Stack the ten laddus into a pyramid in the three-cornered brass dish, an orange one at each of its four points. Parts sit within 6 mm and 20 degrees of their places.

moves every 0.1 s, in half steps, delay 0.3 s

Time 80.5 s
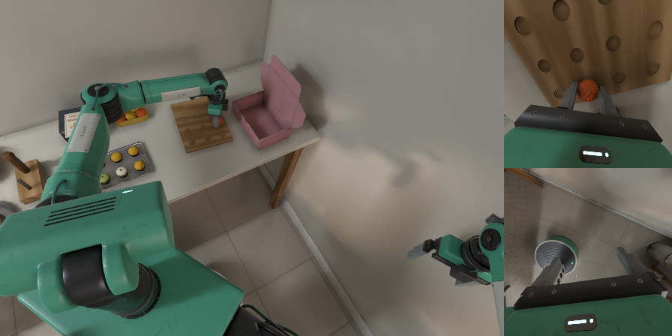C560 R626670281500600499586500450110e601623191 L482732440500600500509500600040e399666397

L398472505
L396470504
L396470504
L396470504
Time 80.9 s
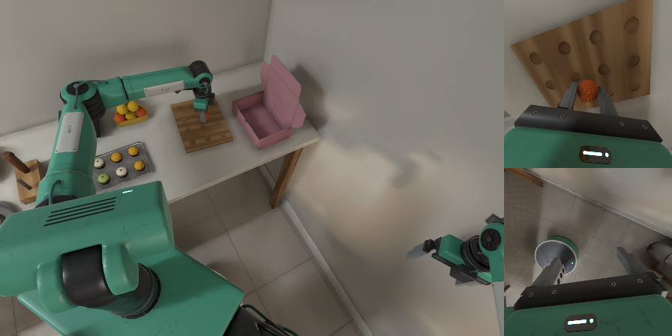C560 R626670281500600499586500450110e601623191 L466725441500600501509499600040e385663395

L398470505e432480470
L395470506
L395470506
L396472504500498500500
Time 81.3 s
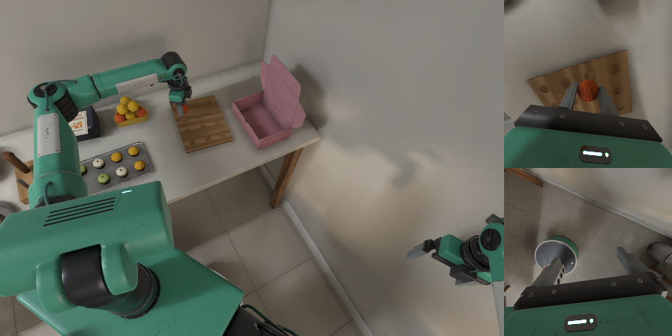C560 R626670281500600499586500450110e601623192 L445719442500600500509500600040e368661389

L397472507
L395472506
L398472505
L404472505
